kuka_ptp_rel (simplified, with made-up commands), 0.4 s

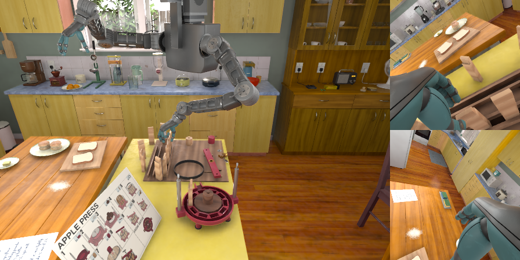R joints 92 43 -63 97 -115 94 -133, 602 -198 1525, 0 0 -100, 100 0 0, 96, tips 15 -12 123, 21 106 124, 4 106 125, -13 107 122. L joints 27 56 -83 124 6 -45 47, 309 107 1029, 0 1 -100, -74 67 0, 31, tips 15 -24 124, 24 -70 125, 6 -70 125, -10 -41 66. Torso joints 738. Base. Camera 1124 1054 1692, -67 -60 -44, -67 74 0

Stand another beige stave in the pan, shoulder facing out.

R: PTP_REL {A1 0.02, A2 0.01, A3 0.00, A4 -0.03, A5 0.00, A6 0.01, A7 -0.06}
L: PTP_REL {A1 1.12, A2 -1.33, A3 -1.08, A4 -1.30, A5 1.67, A6 1.12, A7 -3.41}
L: GRIP(31.2)
